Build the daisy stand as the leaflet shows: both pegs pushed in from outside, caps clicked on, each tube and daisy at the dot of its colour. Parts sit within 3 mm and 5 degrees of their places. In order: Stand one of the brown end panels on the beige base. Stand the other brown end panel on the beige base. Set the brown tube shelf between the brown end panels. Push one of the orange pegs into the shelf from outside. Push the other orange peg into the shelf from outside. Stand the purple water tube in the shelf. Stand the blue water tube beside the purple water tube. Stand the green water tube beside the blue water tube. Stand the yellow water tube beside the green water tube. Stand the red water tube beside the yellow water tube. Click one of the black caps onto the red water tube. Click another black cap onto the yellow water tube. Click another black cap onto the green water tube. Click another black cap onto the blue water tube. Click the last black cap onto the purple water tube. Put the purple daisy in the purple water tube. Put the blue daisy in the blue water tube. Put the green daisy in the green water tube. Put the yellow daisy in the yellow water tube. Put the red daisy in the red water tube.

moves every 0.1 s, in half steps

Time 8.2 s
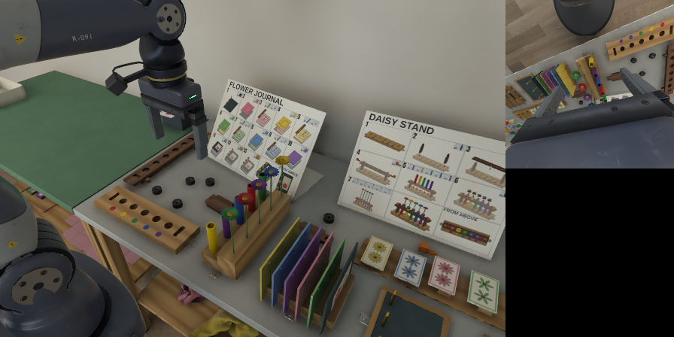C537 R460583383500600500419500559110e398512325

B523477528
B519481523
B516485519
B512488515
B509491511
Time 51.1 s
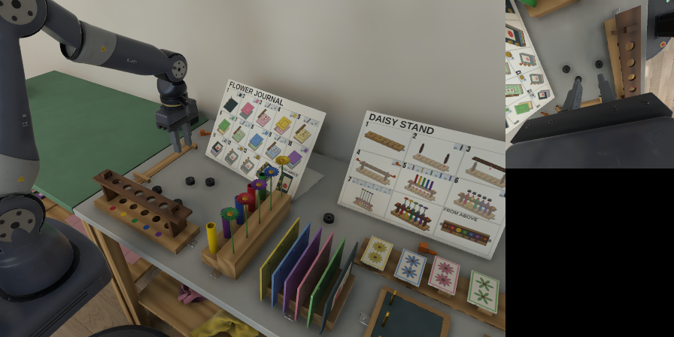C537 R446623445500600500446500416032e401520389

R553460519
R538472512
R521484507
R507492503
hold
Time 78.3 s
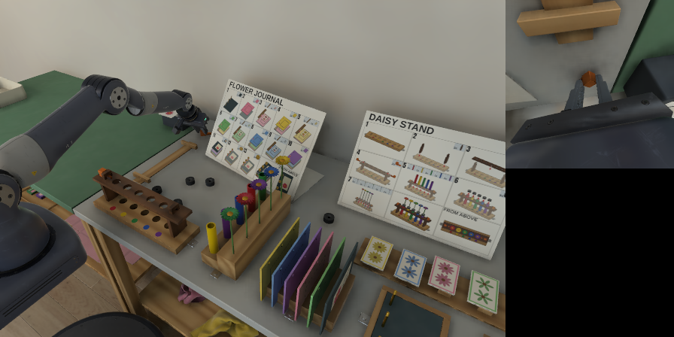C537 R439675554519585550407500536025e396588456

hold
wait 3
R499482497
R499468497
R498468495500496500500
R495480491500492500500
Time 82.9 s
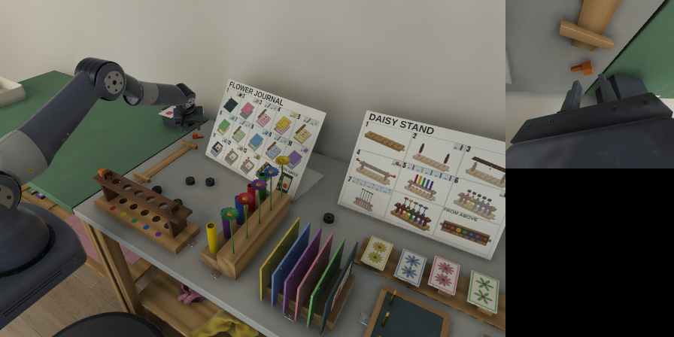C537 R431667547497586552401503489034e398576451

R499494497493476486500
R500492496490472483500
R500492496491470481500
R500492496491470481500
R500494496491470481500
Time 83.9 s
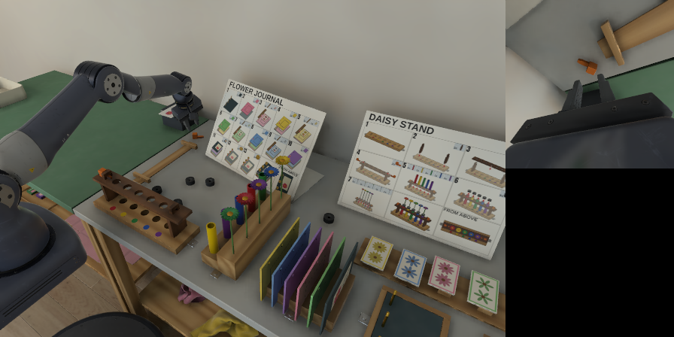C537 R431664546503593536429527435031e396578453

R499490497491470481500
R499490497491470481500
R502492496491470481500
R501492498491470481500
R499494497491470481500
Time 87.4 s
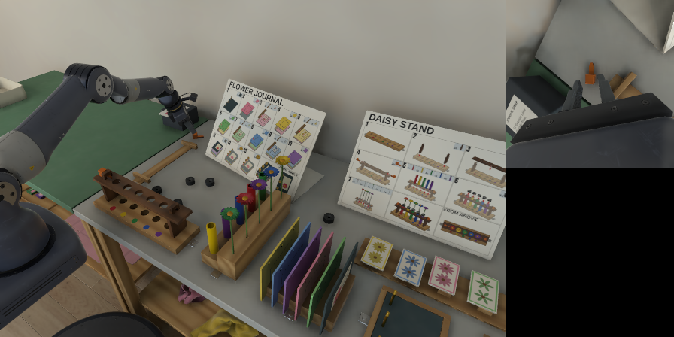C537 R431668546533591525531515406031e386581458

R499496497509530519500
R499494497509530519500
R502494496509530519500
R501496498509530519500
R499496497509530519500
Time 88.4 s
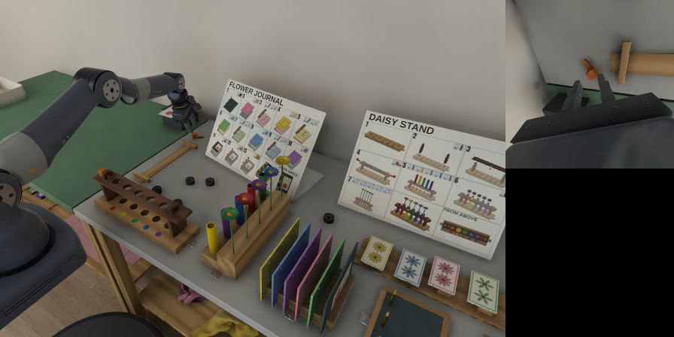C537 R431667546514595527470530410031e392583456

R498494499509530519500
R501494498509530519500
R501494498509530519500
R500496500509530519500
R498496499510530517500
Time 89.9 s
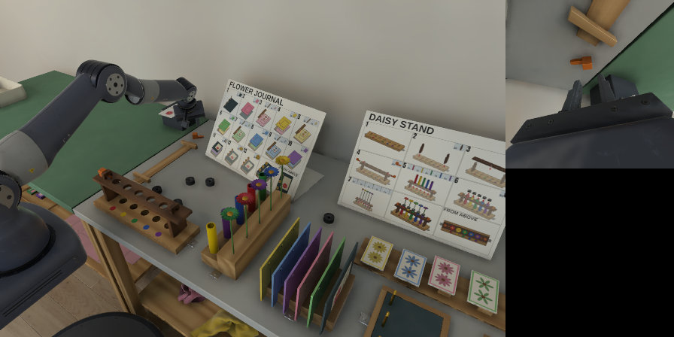C537 R431664548495587549403506478031e398577452

R500496500507524514500
R499498497506518511500
R503506499504512506500
R503514499503506503500
R501512498
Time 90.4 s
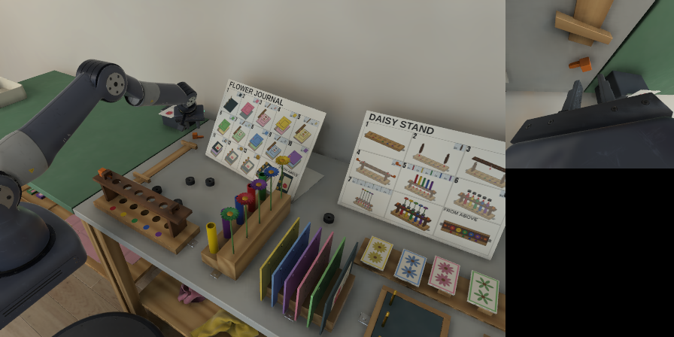C537 R431666548495584553400499491031e399577451

R502502496
hold
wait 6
R499498497500502500500
R498498499500506500500
hold
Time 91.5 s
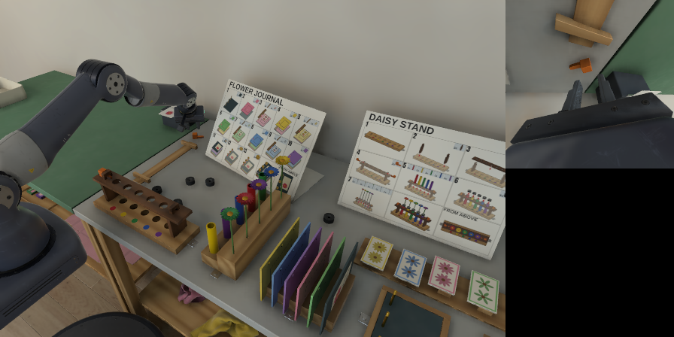C537 R431666548495585553400500492031e398577451

hold
hold
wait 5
R502510496
R502522496
R501526498
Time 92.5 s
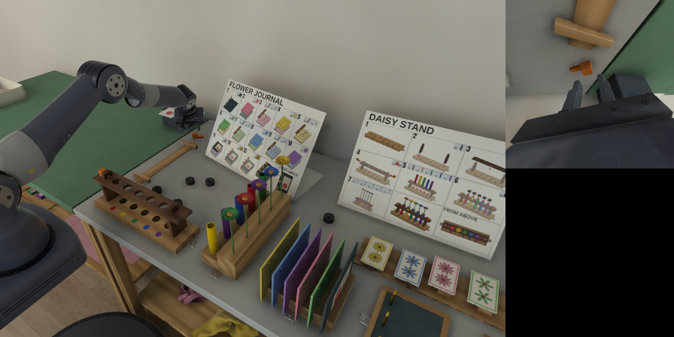C537 R431669548496585553400500494031e399578452

R501524498
R501522498
R501522498
R501512498
hold
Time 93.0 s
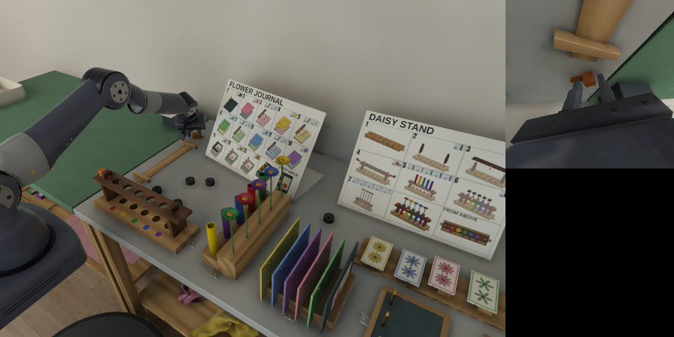C537 R431675548496585553400500493031e399583453

hold
R499498497500500500482
hold
hold
hold
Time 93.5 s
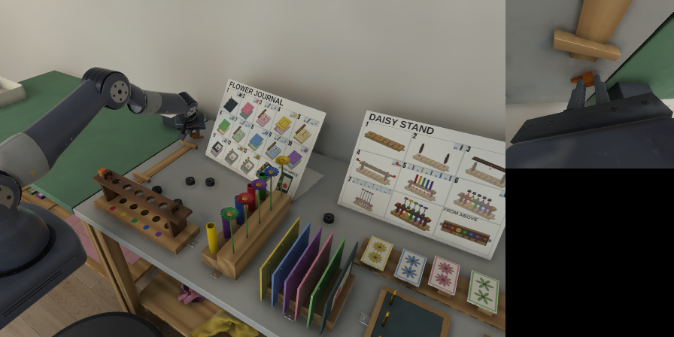C537 R431675548496585553400500493019e399582452

hold
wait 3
R501480498
R502466496500502500500
R502464490500506500500
R502472486500512500500
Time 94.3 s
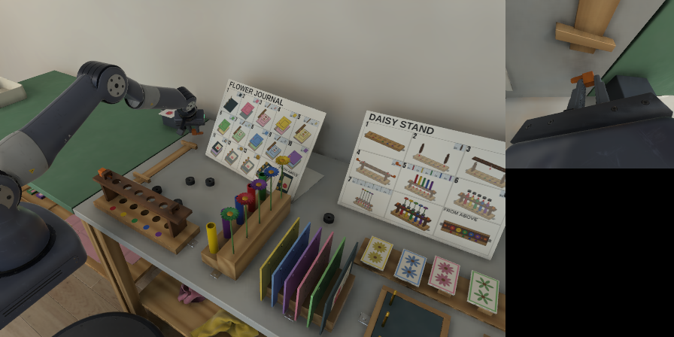C537 R432669547498585553400500497019e399578451

R505470478500520500500
R507468468500528500500
R510464461500534500500
R511462459500538500500
R509460458500538500500
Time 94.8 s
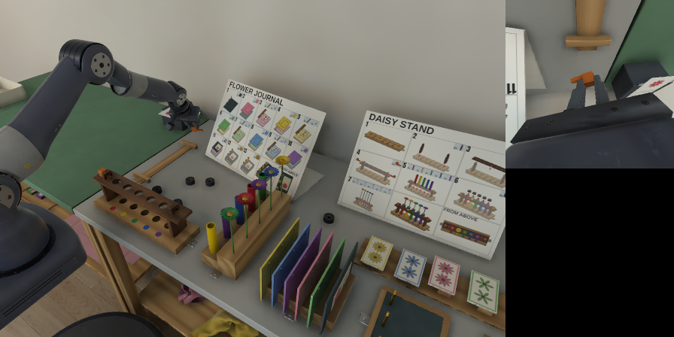C537 R434660538514584552404499527019e395563447

R509460458500538500500
R510460456498538499500
R511462455498540499500
R510462456500540500500
R510462456500540500500
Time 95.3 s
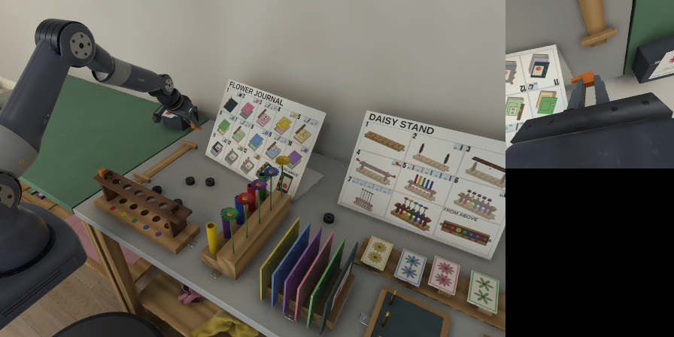C537 R437650527532584543420500559019e390550441

R509462454500540500500
R510464452500540500500
R510466452499540502500
R511468450499538502500
R509470449500538500500
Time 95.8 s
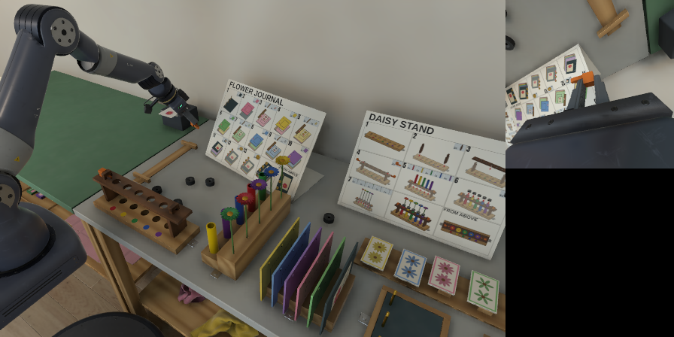C537 R440641514545585529446500584019e385542436

R507474449500540500500
R507476449500540500500
R508476447500538500500
R509478445500538500500
R509480445500540500500
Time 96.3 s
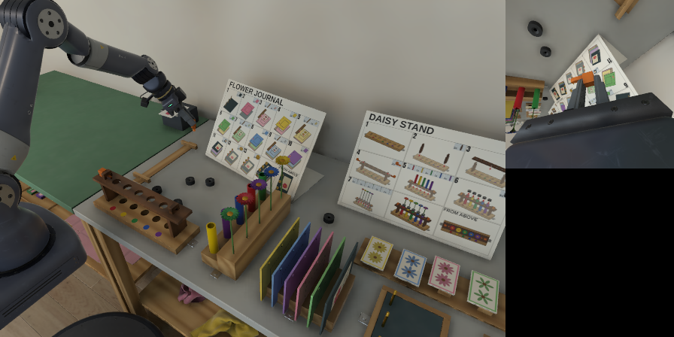C537 R442634500552585510481500598019e383537431

R509484445500538500500
R507486444500538500500
R508488442500540500500
R507490444498538499500
R506492441497538501500
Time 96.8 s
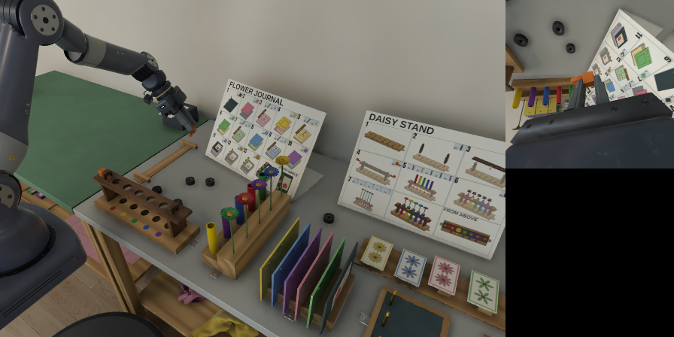C537 R444631485553585491518500598019e383534428

R504494441499538502500
R507496440500538500500
R507496438500538500500
R506498435500540500500
R504500434500538500500
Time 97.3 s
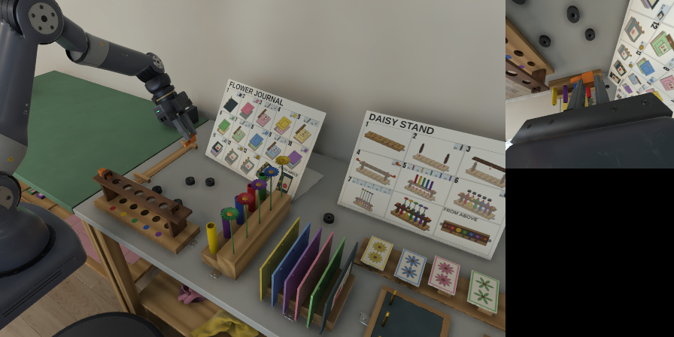C537 R446631470546585474549500587019e385533425

R504502436500538500500
R504502436500538500500
R503502438500538500500
R503502438500540500500
R504504441500538500500
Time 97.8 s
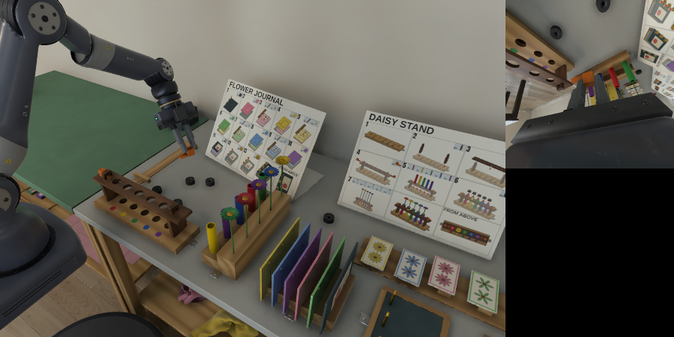C537 R447632451532585458580500561019e389532421

R504506441499538502500
R503506443497538501500
R502508444500538500500
R502508446500538500500
R502508446500538500500
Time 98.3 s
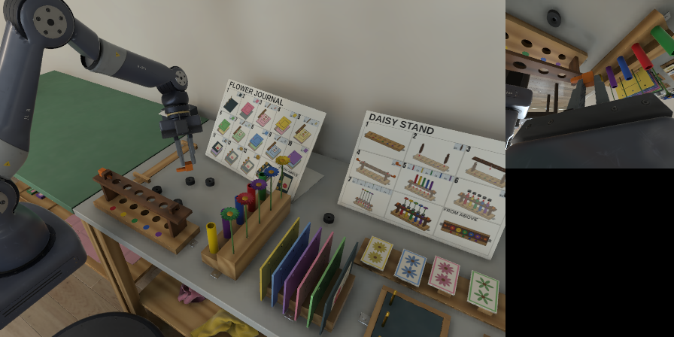C537 R448634436514585449596500528019e395532417

R503510449500538500500
R500510450500538500500
R500512450500538500500
R500514450500538500500
R503514449500538500500
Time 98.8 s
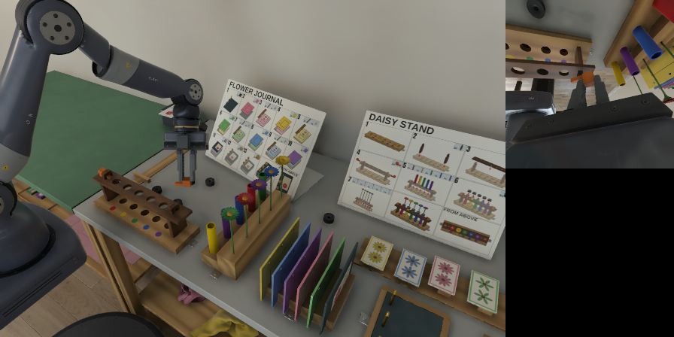C537 R449638423495585447600500491019e401533413

R503514449500538500500
R501514448500538500500
R501514448500538500500
R502514451500536500500
R502514455500534500500
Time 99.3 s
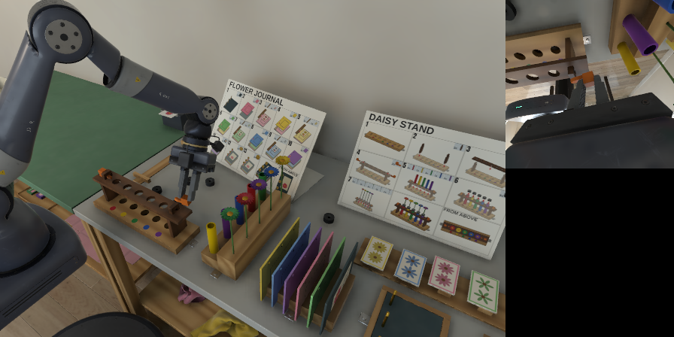C537 R449642409477585453590501457019e409535406

R500512470500528500500
R500512480498520499500
R499520487
R500524491500502500500
R500516496
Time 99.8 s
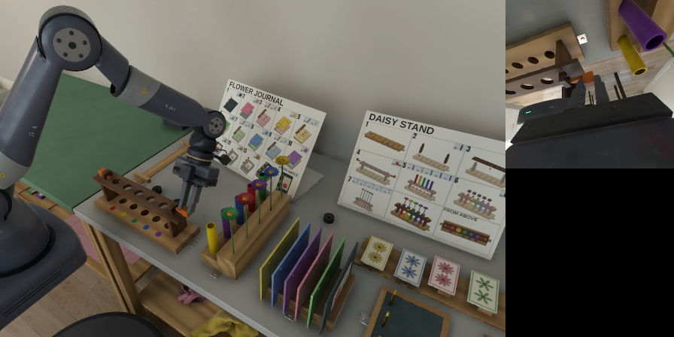C537 R450647405471585455584500446019e413538403

hold
hold
hold
hold
hold
R498500499
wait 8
R497504501497502501500
R494508504495502502500
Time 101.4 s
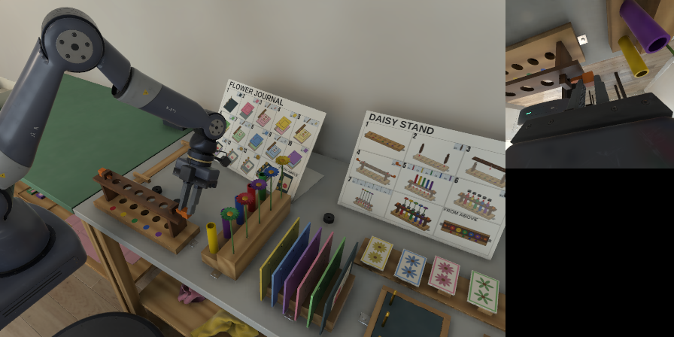C537 R449648405470584454584500445019e414539404

R491508505
R491504507498500499500
R488502508
R486500507
hold
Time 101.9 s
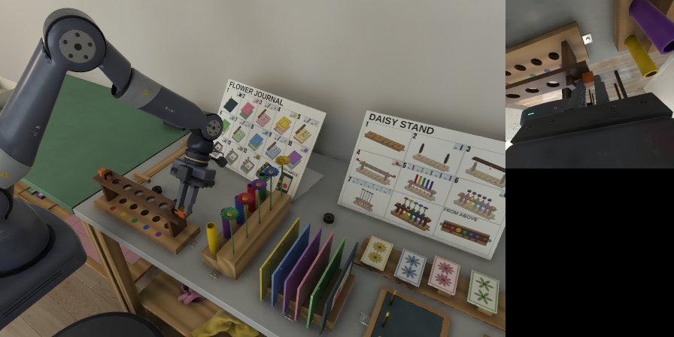C537 R447649407470583453584499445019e414539406

hold
hold
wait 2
R498498499500500500510
R498498499500500500508
hold
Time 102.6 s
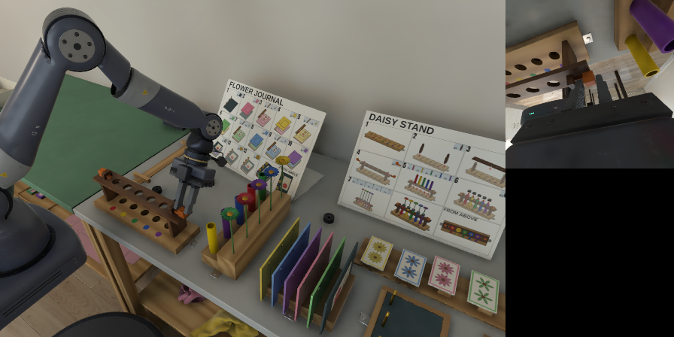C537 R446649407470583453584499445027e413539406

hold
R500490500
R500472500
R505466493
R515478487
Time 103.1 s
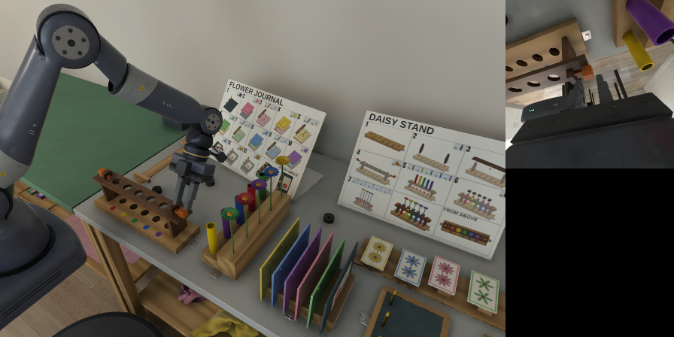C537 R447645407470583453584499445027e412537405

R528490480
R537498475
R532508477
R520520485
R510528491
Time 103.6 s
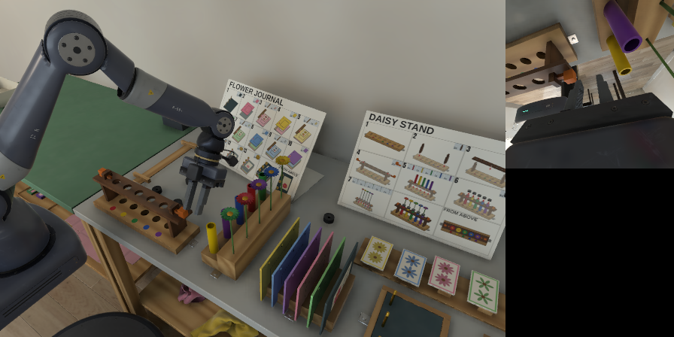C537 R455646402470583453584499445027e416540402

R503530497
R500524500
R498510499
hold
hold
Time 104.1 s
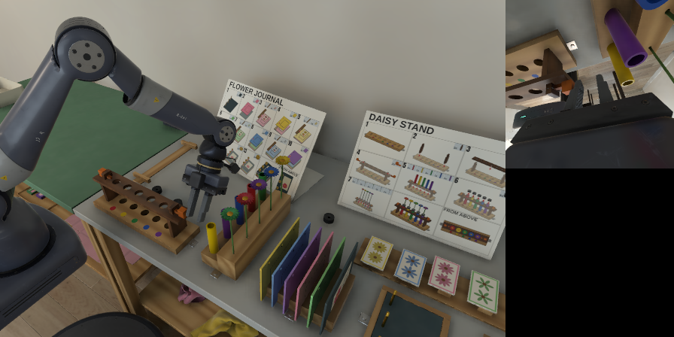C537 R455651401470583453584499445027e418543403

hold
R491498505
R483498510
R479498513
R480500511
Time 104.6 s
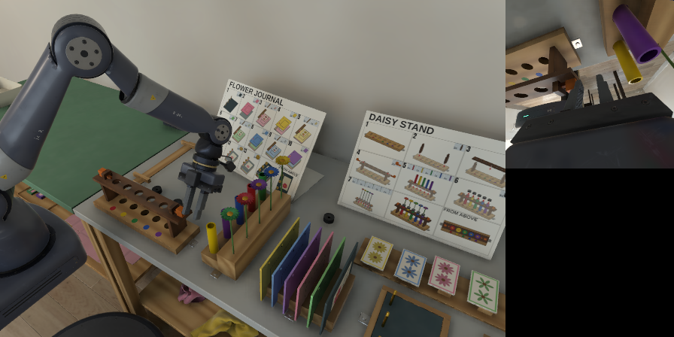C537 R452651403470583453584499445027e417542404

R483500510
R488498508
R492498503
hold
hold
hold
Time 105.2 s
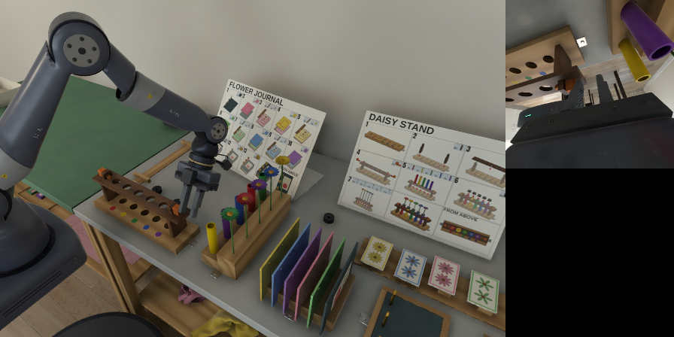C537 R450651405470583453584499445027e416541405

R502484496
R507468494
R509460493
R512462492
R515474496503496499500
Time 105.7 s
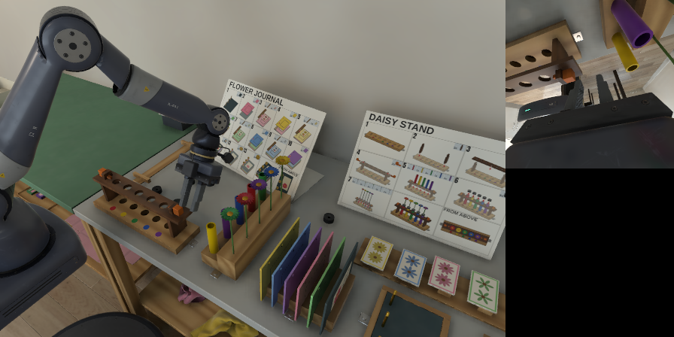C537 R452643404470583453584499445027e413538403

R517486496507488499509
R525492498511482496500
R534494497513476495500
R543494497518472495500
R546492498518470495500
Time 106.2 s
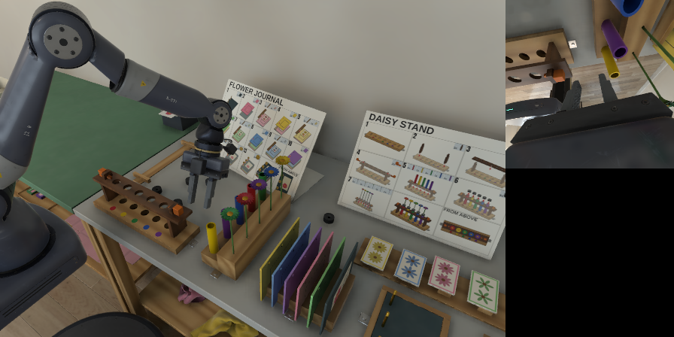C537 R460641403481589458592502462036e412535400

R548492499518470495500
R546494498518470495500
R542494499518472495500
R538496499516474494500
R526500500513480495500
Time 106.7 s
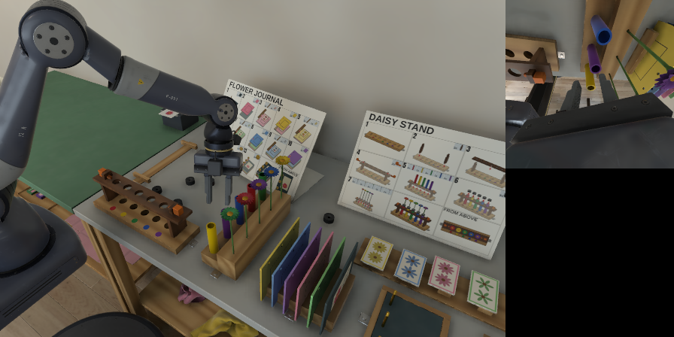C537 R473639403495595470599501489036e412534396

R515504500510486498500
R509512500
R505520498
R503514499
hold
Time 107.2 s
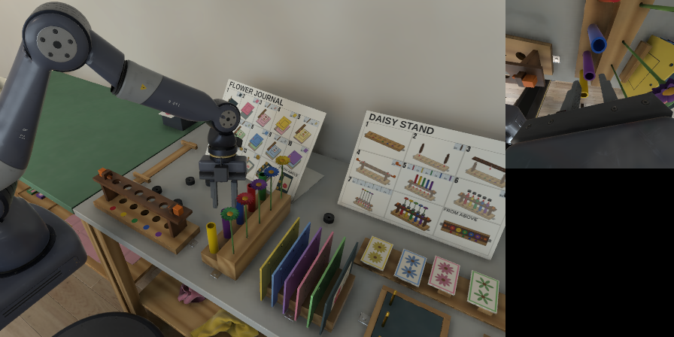C537 R476643403498597474600501495036e413535395

R498500499
hold
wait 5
R498510499
R498522499
R500526500
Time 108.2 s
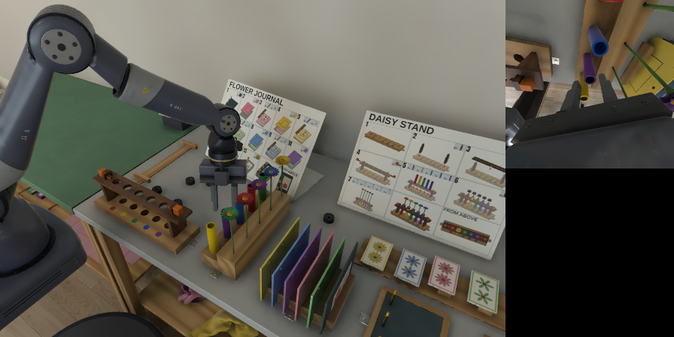C537 R475645403498597474600501495036e415536396

R500526500501498498500
R498524499
R498520499
R500512500
hold
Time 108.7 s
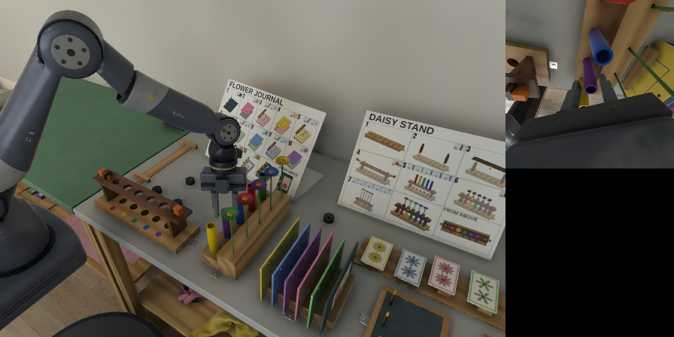C537 R475651403499597474600500496036e417539396

hold
R498498499500500500484
hold
hold
hold
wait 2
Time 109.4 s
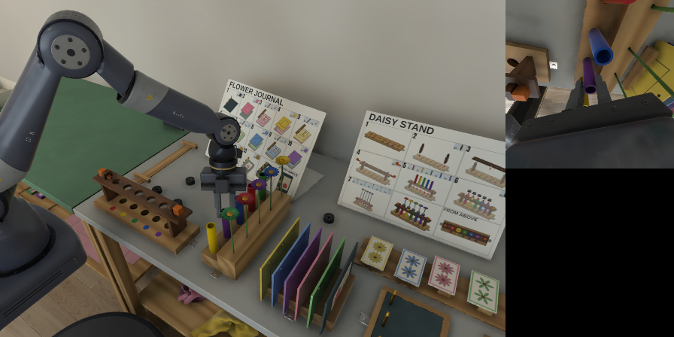C537 R475651403499597474600500496023e417539396

R498482499
R498466499
R498450499
R496438500
R481426505500494500500
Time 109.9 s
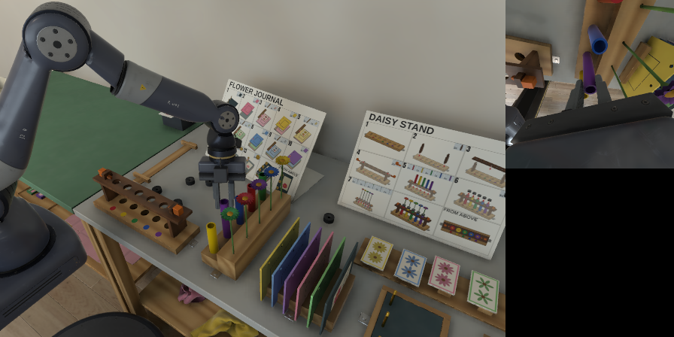C537 R475641404499597474600500496023e412534395

R467418510500488500500
R458412512500486500500
R451412513499486502500
R440422518499484502500
R431436523500482500500
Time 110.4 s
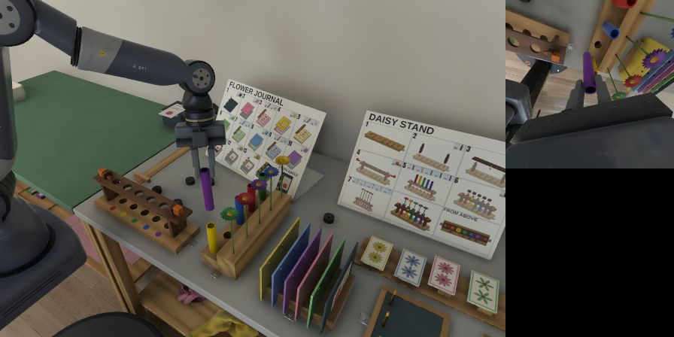C537 R463619407502597474600500509023e394522391

R419460526500482500500
R412486527499482502500
R411508529499484502500
R411524529502484501500
R424534524502486501500
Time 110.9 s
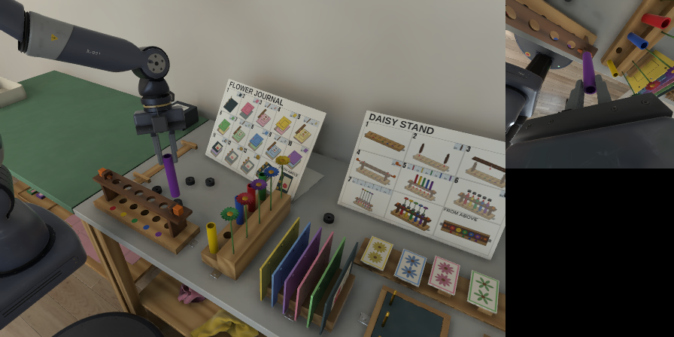C537 R440616415507597475597500526023e377515388

R440536518501488503500
R465536511
R485530504500498500500
R497518501
hold
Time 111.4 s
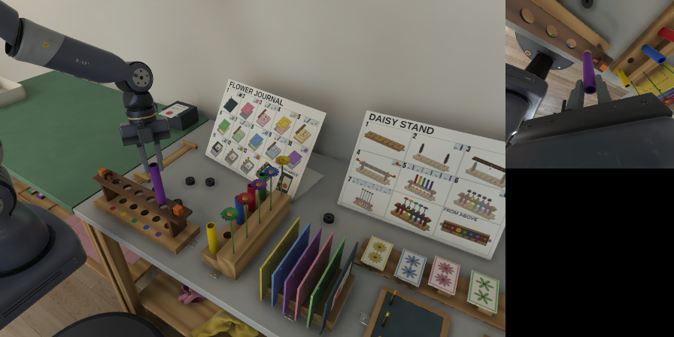C537 R431624418508597475595500531023e375515390

hold
hold
hold
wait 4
R502508496502500501500
R502516494
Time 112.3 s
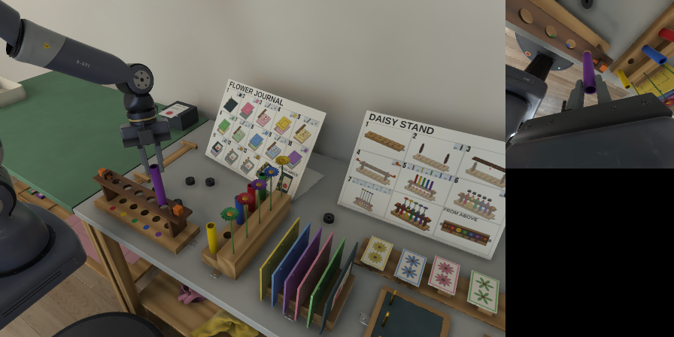C537 R431626417507597476595500531023e376515390

R502516496
R500514500
R500508500
hold
hold
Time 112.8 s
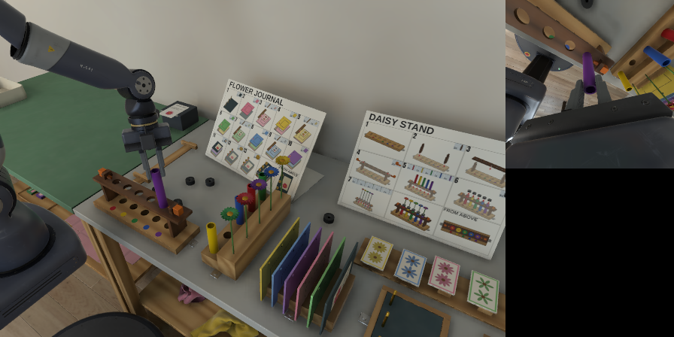C537 R431628417507597476595500531023e377516391

R500514500
R500532500
R500548500
R498556499
R498556499
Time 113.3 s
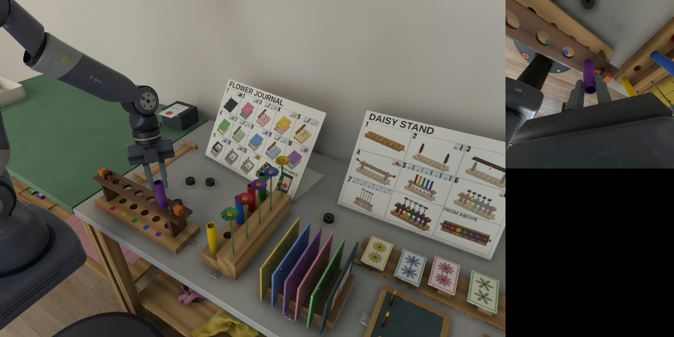C537 R431640417507597476595501531023e383519396

R499550497
R499536497
R500522500
R500514500
R500512500
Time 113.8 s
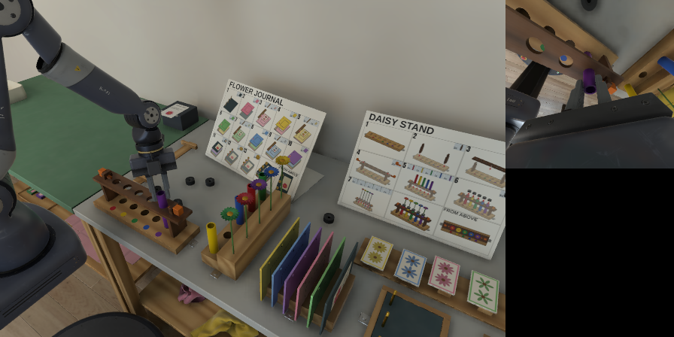C537 R431648417507597476595500531023e389522400

hold
hold
hold
R499508497
R499516497
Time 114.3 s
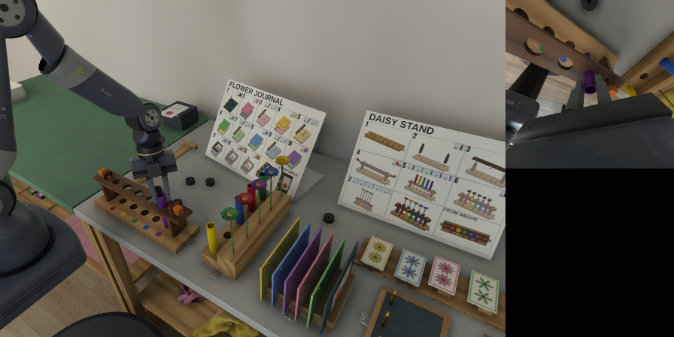C537 R431649417508597476595500531023e390523401

R500516500499500502500
R500512500
hold
hold
R501504498502500501511
hold
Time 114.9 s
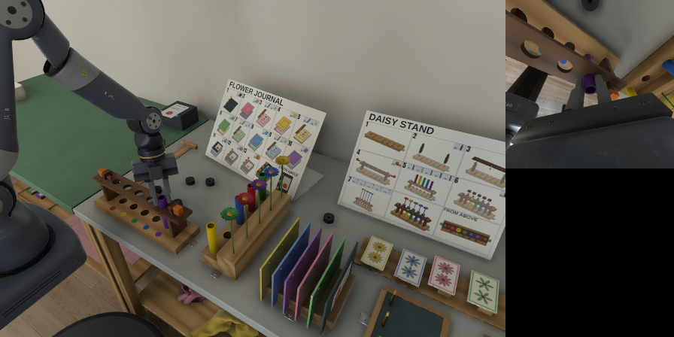C537 R431651417507597476595501531023e392524402

hold
R498498499
R498488499
R498474499
R505464498
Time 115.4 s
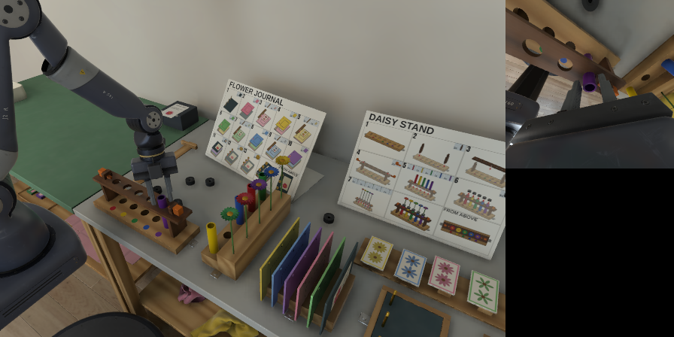C537 R431649417506597476595501531034e390523401

R516462498
R536470498503502499500
R558482497504504500500
R578490497504504502500
R593492497504506502500
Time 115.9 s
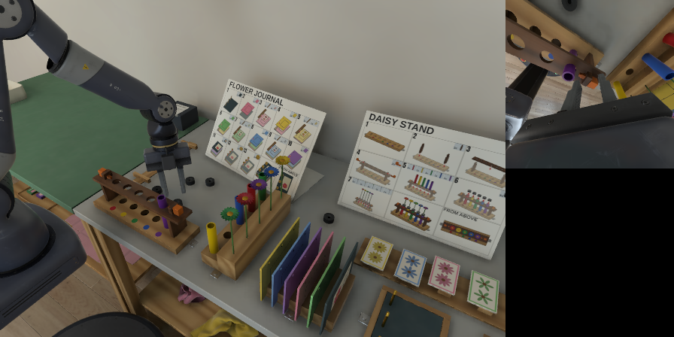C537 R443642417506598479596501529034e393523398

R602490496506506501500
R605490495506506501500
R603490494506506501500
R598490495507506499500
R589492495505504498500
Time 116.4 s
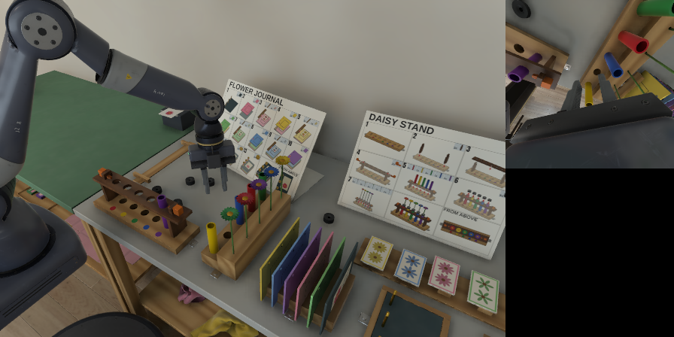C537 R472640416503599484597501523034e408532397

R571496498504504500500
R548506499
R525518498
R510518498
R503508499
